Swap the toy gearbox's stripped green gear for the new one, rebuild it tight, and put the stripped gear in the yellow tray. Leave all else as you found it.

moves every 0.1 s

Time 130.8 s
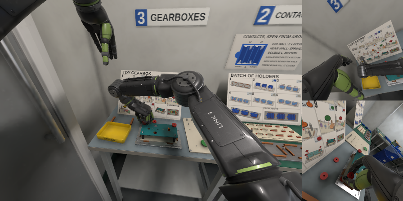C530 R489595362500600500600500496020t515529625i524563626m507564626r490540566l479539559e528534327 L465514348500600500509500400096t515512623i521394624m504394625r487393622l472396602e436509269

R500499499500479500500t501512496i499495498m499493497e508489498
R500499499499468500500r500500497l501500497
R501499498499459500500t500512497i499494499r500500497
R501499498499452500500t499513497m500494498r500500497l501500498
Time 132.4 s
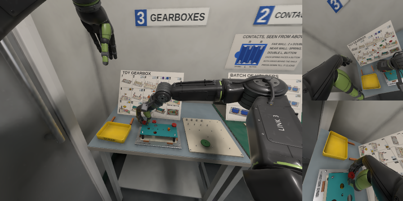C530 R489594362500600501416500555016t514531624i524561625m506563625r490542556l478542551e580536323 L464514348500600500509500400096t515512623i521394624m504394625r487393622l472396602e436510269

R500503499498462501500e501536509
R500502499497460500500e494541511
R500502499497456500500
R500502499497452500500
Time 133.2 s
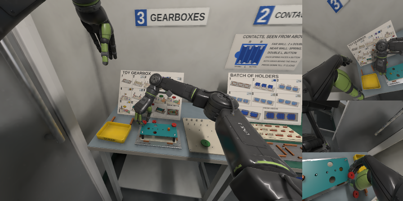C530 R489595362500600501429501429017t514530624i524561625m506562625r490543556l478542551e559554333 L464514348500600500509500400096t515512623i521394624m504394625r487393622l472396602e436510269

R499500499498474500500e468497503
hold
hold
hold
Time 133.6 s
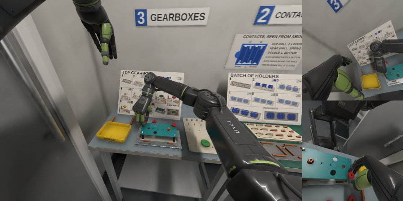C530 R489595362499600501447500415017t515530624i524561625m506562625r490543556l478542551e551553333 L464514348500600500509500400096t515512623i521394624m504394625r487393622l472396602e436509269

R499500498499507499500t500511497i499496499m500495499
R499500498500516499500t500503500i500499500m500499500
R499501498501532499500t500498500i500502500m500501500
R499501498501547499500t500497500i500504500m500503500e547499492
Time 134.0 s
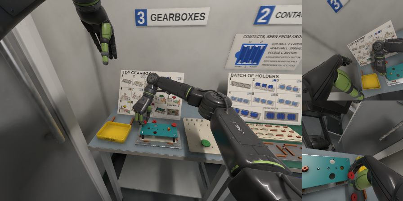C530 R489595362501600501428501431019t514528624i524562625m506563625r490543556l478542551e559554333 L464514348500600500509500400096t515512623i521394624m504394625r487393622l472396602e436509269

R499501498501554500500t500496500i500505500m500505500
R499499498501555501500t501497500e544491486
R499499498501550501500i500503500e535484485
R499498498501545500500i500504501r500499501l500499501
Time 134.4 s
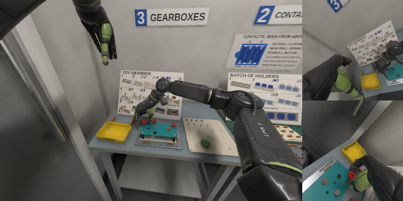C530 R489595362501600501400501502028t515525624i524567625m506568625r490543556l478542551e577549327 L464514348500600500509500400096t515512623i521394624m504394625r487393622l472396602e436510269

R499498498501542500500i500502500m500501500r500499502
R500499499501540500500r500498506l501498505
R500498500501540500500r500499504e501483496
R500498500501541500500i500501500r500497504l500499503e492479499
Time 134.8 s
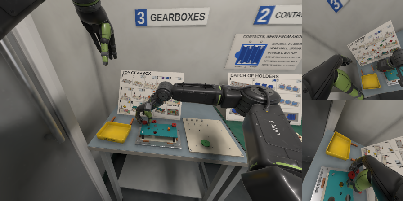C530 R489595362500600500419500558029t515524624i524568625m506569625r490541561l479539555e581542324 L464514348500600500509500400096t515512623i521394624m504394625r487393622l472396602e436510269

R499498500501542500500r500499505l500500502
R499498500502543500500e478484505
R500498500502548499500r500501503l501500502
R500497500502552499500e457484508
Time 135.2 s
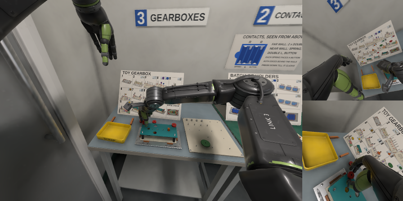C530 R489595362500600500462500592030t515524624i524569625m506569625r490540565l478539557e572535326 L464514348500600500509500400096t515512623i521394624m504394625r487393622l472396602e436510269

R499497499502554499500l500500502
R499497499501555499500e448492507
R499497499501556499500
R499498498501556499500e449500502
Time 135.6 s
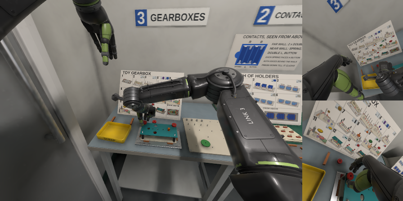C530 R489595362499600500550500587030t515524624i524569625m506569625r490540566l478539559e551531329 L464514348500600500509500400096t515512623i521394624m504394625r487393622l472396602e436510269

R499500497501555499500e451497497
R500500497501555499500e453496494
R499499498501555499500e458502494
R499499498501552500500e464506495
